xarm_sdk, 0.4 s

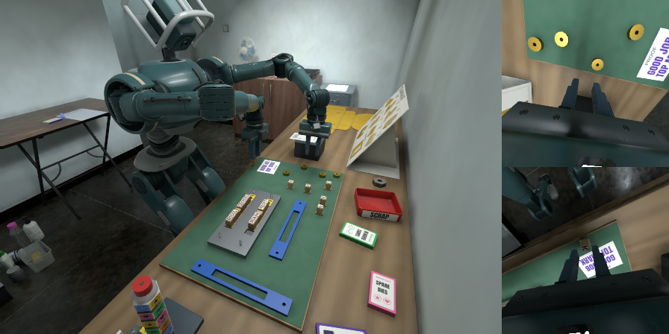R 323 65 64, 0 0 -100, 22 98 0, 26. L 531 149 78, 0 0 -100, -100 0 0, 26. Base. Camera 686 -713 511, -38 77 -51, 90 43 -2
right.set_servo_cartesian([323.0, 65.0, 64.0, 180.0, -0.1, 167.2])
right.set_gripper_position(199)
left.set_servo_cartesian([531.3, 149.4, 78.0, 179.9, -0.2, -89.9])
left.set_gripper_position(199)
base.move(0.0, 0.0, 0.0)

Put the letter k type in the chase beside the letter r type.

right.set_servo_cartesian([322.9, 65.2, 43.0, 180.0, -0.1, 167.2])
left.set_servo_cartesian([531.4, 149.4, 78.0, 179.9, -0.2, -89.9])
base.move(0.1, -0.1, 0.0)
